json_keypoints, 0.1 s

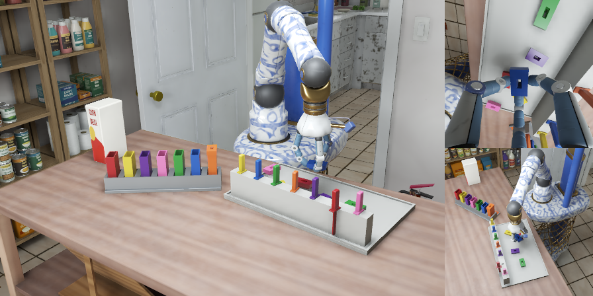R 398 343 1076, -7 -1 -100, 95 -31 -6, 29, tips 0 -22 146, 21 12 146, -18 11 146. Base. Camera 1478 846 1611, -74 -55 -38, -59 81 -4
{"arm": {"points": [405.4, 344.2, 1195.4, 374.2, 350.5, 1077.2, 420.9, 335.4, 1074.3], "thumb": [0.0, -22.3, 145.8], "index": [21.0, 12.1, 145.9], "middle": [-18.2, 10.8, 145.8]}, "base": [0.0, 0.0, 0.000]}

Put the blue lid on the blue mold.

{"arm": {"points": [419.2, 298.4, 1208.6, 395.5, 305.7, 1089.9, 426.1, 290.0, 1087.8], "thumb": [0.0, -14.7, 142.7], "index": [10.0, 5.4, 141.0], "middle": [-8.8, 5.6, 140.9]}}
